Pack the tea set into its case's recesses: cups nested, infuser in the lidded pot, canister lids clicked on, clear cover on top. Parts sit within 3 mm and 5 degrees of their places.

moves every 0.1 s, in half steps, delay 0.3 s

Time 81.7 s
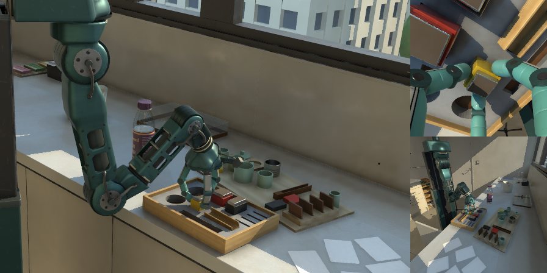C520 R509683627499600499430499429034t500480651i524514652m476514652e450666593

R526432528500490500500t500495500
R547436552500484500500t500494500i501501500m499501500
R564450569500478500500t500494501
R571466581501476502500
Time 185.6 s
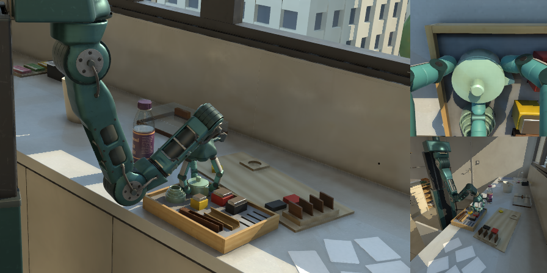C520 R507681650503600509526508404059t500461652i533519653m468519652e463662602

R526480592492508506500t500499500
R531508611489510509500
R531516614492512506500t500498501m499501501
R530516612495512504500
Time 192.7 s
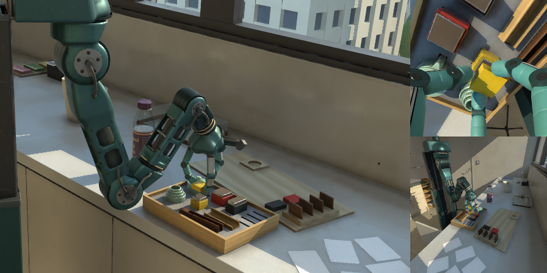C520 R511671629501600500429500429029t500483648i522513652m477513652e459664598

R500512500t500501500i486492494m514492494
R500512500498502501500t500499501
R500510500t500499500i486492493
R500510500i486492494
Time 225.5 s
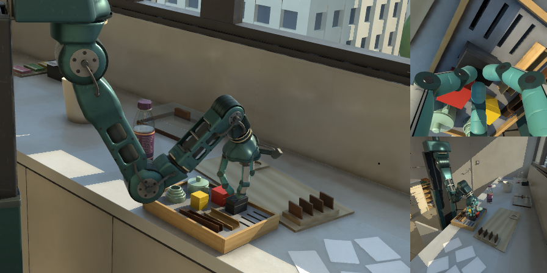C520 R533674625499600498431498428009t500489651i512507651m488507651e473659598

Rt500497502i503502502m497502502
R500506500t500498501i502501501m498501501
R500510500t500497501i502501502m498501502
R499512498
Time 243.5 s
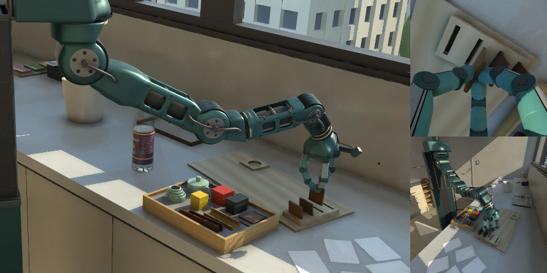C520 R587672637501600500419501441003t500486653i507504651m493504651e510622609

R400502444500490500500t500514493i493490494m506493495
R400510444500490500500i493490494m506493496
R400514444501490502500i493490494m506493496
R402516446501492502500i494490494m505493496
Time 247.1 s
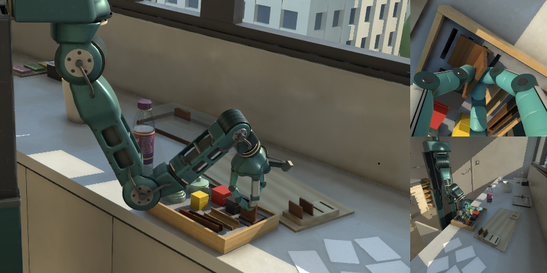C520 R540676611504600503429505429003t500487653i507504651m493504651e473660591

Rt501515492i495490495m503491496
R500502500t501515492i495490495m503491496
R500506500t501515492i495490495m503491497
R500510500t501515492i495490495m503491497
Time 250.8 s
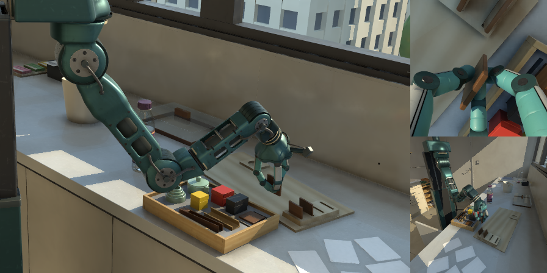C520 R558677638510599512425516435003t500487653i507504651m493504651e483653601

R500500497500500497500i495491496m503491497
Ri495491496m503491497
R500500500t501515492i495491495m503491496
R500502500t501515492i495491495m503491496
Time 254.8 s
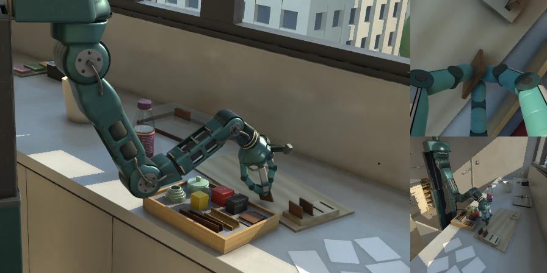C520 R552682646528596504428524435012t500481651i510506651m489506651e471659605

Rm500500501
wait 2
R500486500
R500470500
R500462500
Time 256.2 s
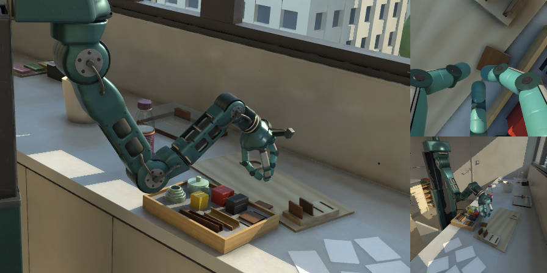C520 R552671646528596504428524435015t500480652i510506652m488507653e475656607

R505502503495492525500
R504504505493492526500
R503502503496492527500
R503500503496494524500
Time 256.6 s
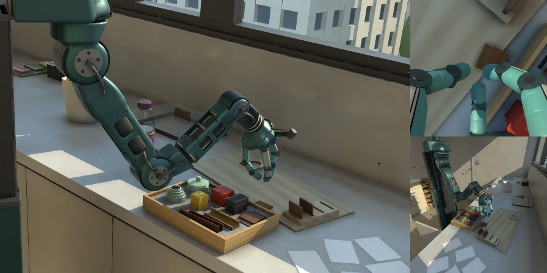C520 R553671647519598503428516432025t500478652i517510653m483510652e481653609

R501500502497496515500
hold
hold
hold
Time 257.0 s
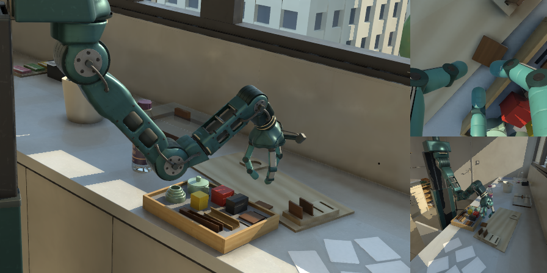C520 R553672647501600500430501428032t500476652i521512653m479512653e488647611

R494494477
R488490448
R482486421500498500500
R478482407
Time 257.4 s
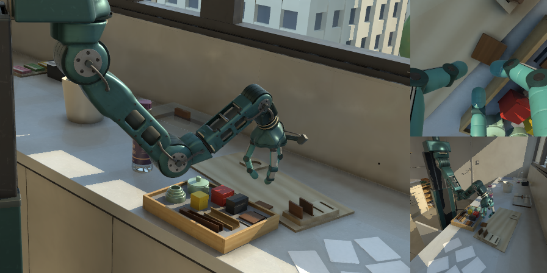C520 R552672647500600500431500428032t500476652i521512653m479512653e488647610

R477482405
R479484414
R484488433
R490490454501502502500
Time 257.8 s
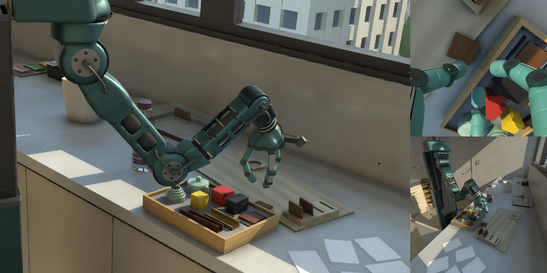C520 R549669630501600500431500427032t500476652i521512653m479512653e486651601

R495494475
hold
R500500500
hold
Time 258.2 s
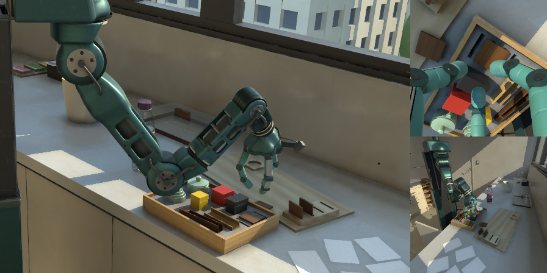C520 R546666617500600501431501428032t500476652i521512653m479512653e485653596

hold
hold
R507510489505488506500t500495500i504503500m496502500
R512520480513476513500t500489500i509505500m491505500
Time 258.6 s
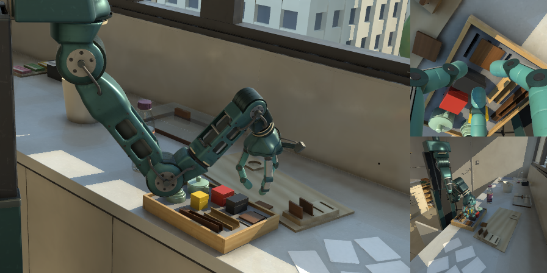C520 R546666617500600501431500428032t500476652i521512653m479512653e485653596

R514524473517472515500t500484500i514508500m486508500
R514522473519472513500t500484500i514508500m486508500
R515522475520472515500t500490500
R514522476521472514500
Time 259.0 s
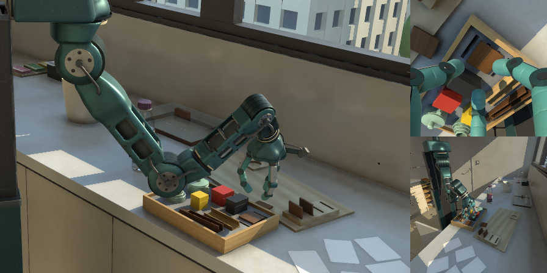C520 R547669615494600506439501421044t500469653i526515653m474515653e487652593

R514524476522472511500
R514524476522474511500
R514522476522474511500
R512520477521476506500
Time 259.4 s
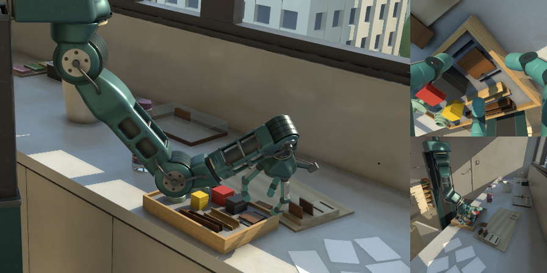C520 R549673610482597518456508411071t500456653i538522653m462522653e492648586

R509512485513486503500
R502504496504496502500
hold
hold
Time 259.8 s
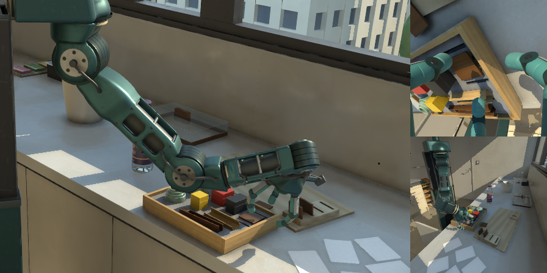C520 R552678605472592528472520406071t500456653i538522653m462522653e498642581

R494518505500500500500t500501500i499500500m501500500
R489538512500498500500
R484544515
R484536515
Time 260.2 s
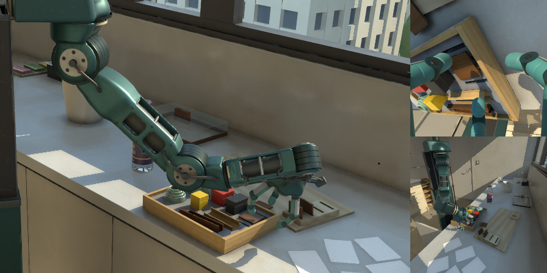C520 R552679605471591528472520406071t500456653i538522653m462522653e499641580

R490520510
hold
hold
hold
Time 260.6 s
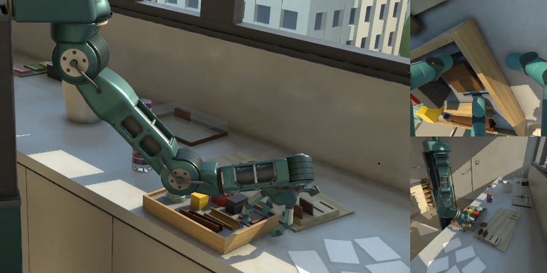C520 R549686608471591528473520406070t500457653i538522653m463522653e496644581

hold
R500500500
R500504500
R499510498
R499512498
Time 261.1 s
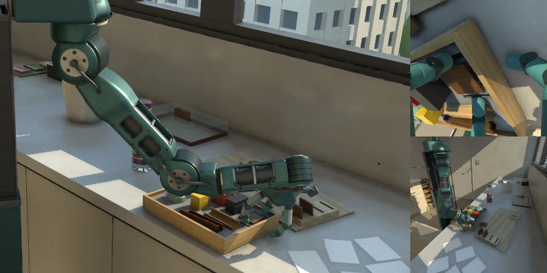C520 R549686608471591528473520406070t500457653i538522653m463522653e496644582

R500510500
R500500500
hold
hold
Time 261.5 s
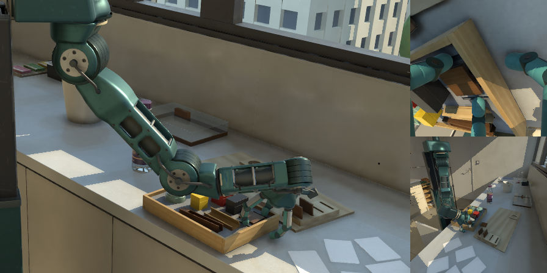C520 R549687608471591529473521406070t500457652i538522653m463521653e496644582

hold
hold
hold
R501502502
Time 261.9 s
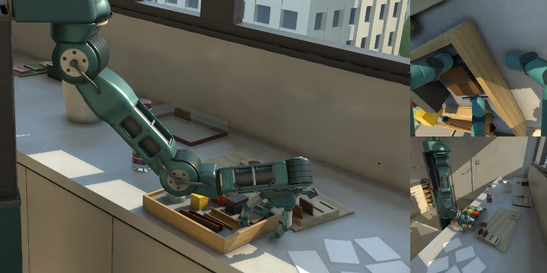C520 R549687608471591528473521406069t500457652i538522653m463521653e495645582

R501504502
hold
R500504500t500499500
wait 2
Rt500513500i501501499m511494500
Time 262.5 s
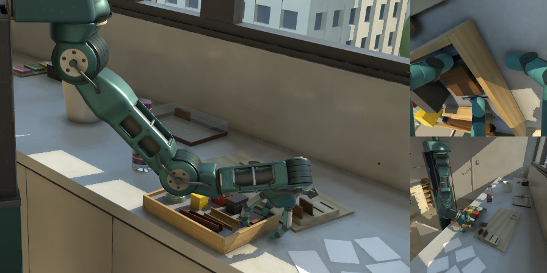C520 R549687608471591529473521406069t500457652i538522653m463521653e496644582

Rt500516501
Rt500515500
Rt500508500m507496500
Rt500506499m507496499
hold
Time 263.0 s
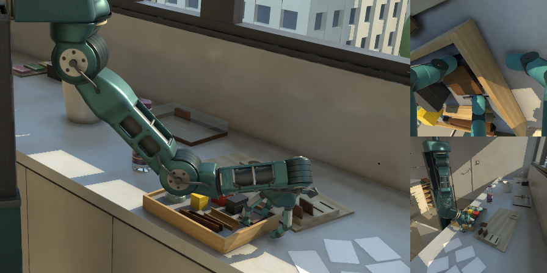C520 R549687608471591529473521406061t500466653i538522652m466519654e496644582

Rm507496499
Rt500505499
hold
Rm508496499
Rm508496499
Rm508496499
Rt500512497m512493498
Rt500516495m514492497
Rt500520493
Rt500523492
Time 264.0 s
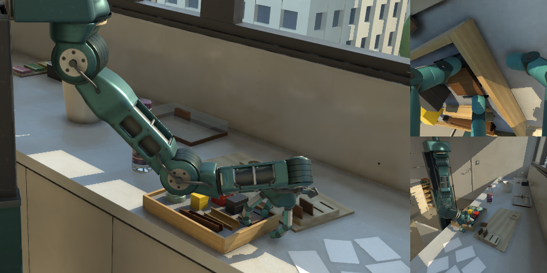C520 R549687608470591528473521406061t500468654i539522652m466519654e496644582

Rt500524491
R499512498
Rt500511495
hold
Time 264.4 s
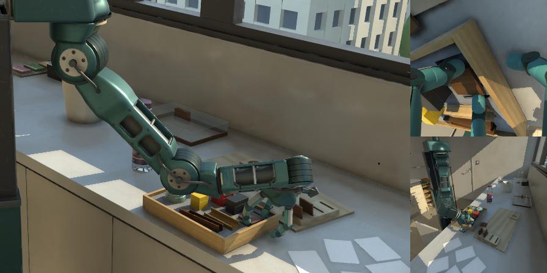C520 R549686608471591529473521406054t500478651i539522652m466519654e496644582

hold
hold
R498504501t500495502m509495499
R500496500t500501500m500500501
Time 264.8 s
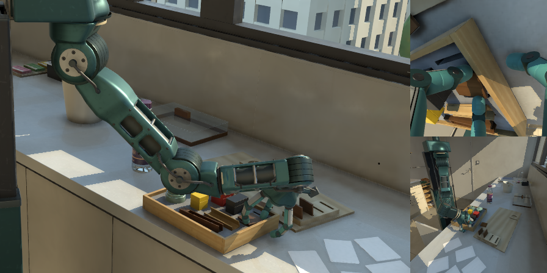C520 R549686608470591528473520406053t500483650i539522652m464521655e496644582

R502488499t500499500i501501500m498501500
R502482496t500500499i502501500m495503500
R503480495t500490501i505503500m495503499
R505484496t500478502i509505500m494503498
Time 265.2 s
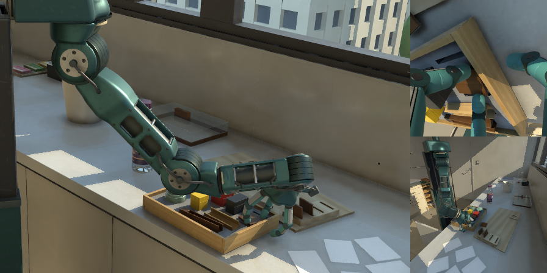C520 R549685608470591528473520406052t500482650i539522652m466520655e496644582

R503490497t500479502i507504500m497502498
Rt500485501i503502500m500500498
Ri499499500m503498499
Ri497498501
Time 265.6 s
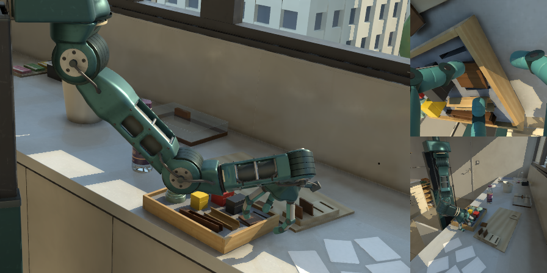C520 R550682607471591528473520406074t500464652i546526652m460523653e497643581

Rt500498500i498499500
R496504498500508500500i496497500
R492508496501516502500i496498500
R489512493501518502500i496497500
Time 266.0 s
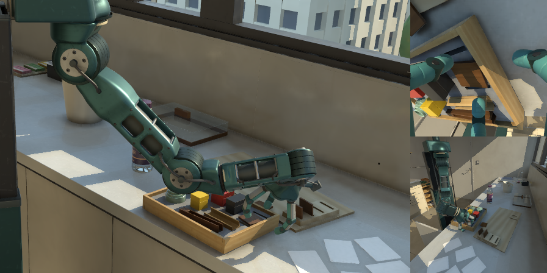C520 R550682607471591528473520406075t500458652i544526653m462522652e497643581

R489510493503518500500i496498500
R489510493502520499500t500502500m503498499
R489510493500518500500t500506500i493496499m508495499
R492512496t500500501i498499500m501499500
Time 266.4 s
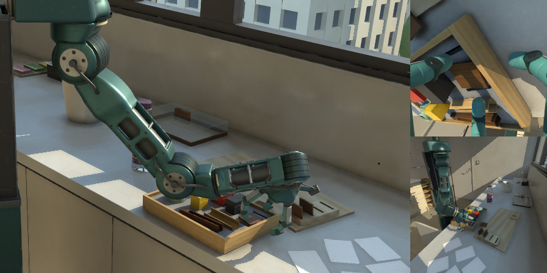C520 R548684606474591532462521410072t500457652i540523652m462522652e492647580

R497514500501504502500m497501500
R500514500m495503501
R502512499500500500500
hold
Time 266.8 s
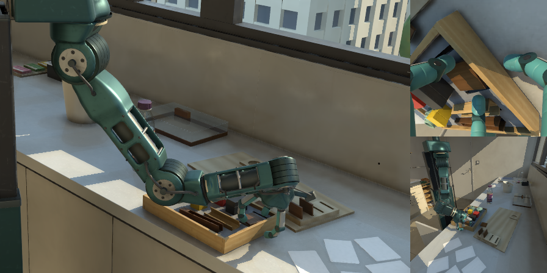C520 R546686606476591535454521414066t500458653i536521652m466520652e488651580

hold
hold
Rt500508500m506497500
Rm504498501
Rt500508500
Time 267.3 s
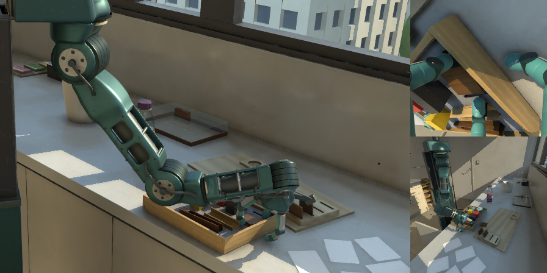C520 R547687605476591535454521414070t500457653i537521652m463522652e488650580

R500504500t500508500
Rt500508500
Rt500508500
Rt500510499
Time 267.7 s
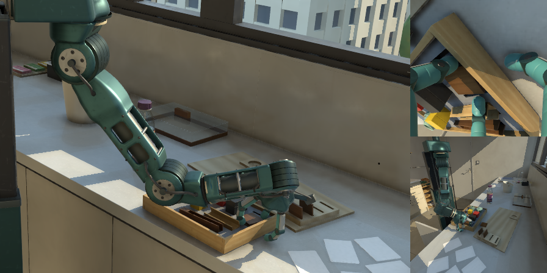C520 R547687605476591535454521414064t500465653i537521652m464521653e488650580

Rt500512497m502499500
Rt500514496m503499501
Rt500515494
Rt500513495
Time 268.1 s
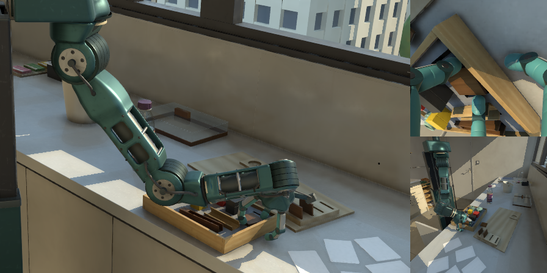C520 R547687606477591536454522414059t500470654i537521652m466520653e488650580

Rt500509496m503498500
Rt500504498m503498500
R494506499t500501500m501499500
R493506501t500498501m500500499
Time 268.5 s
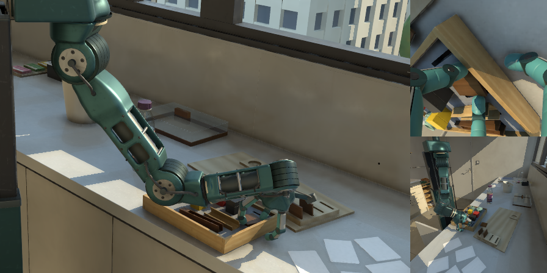C520 R547687606477591536454522414055t500477651i537521652m465520654e488650580

R494504502t500498501i501501500m499501500
R495502504t500497501i502501500m499501500
R497498505t500497500i503502500m498501500
R497494503t500491500i506503500m496502499
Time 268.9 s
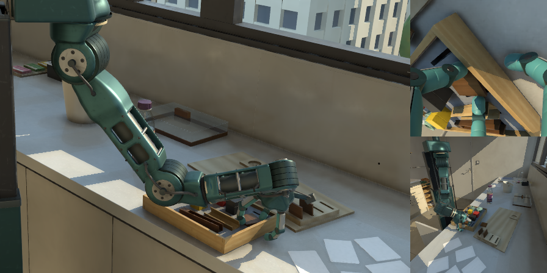C520 R546687606477591535454522414057t500475651i537521652m464521654e488651580

R500490500t500484500i506503500
R502488499t500486501i503502500m499500499
Ri500500501m502499499
Ri498499500m503498499
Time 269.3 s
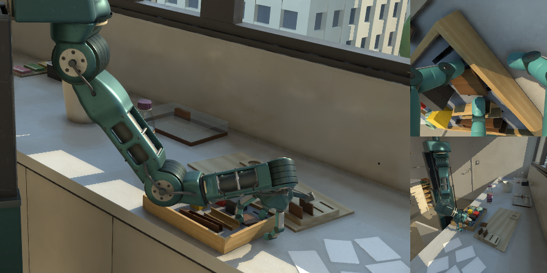C520 R546686606476591535454521414068t500467652i542524652m461523654e488651580

Ri496498500
Ri496498500
Ri496497500
hold
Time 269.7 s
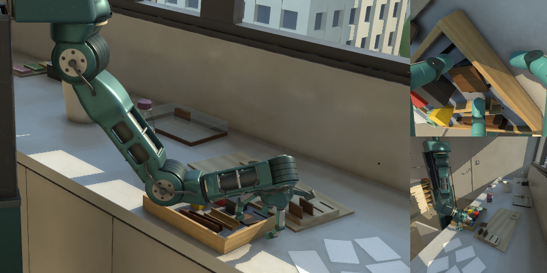C520 R546685606476591535454521414072t500458652i541524653m463522653e488651580

R499500498500502500500t500501500m502499500
R491500495500512500500t500502500i497498500m503498500
R484502493500520500500t500507499i492495498m508495498
R485504494500516500500t500502500i497498500m502499500
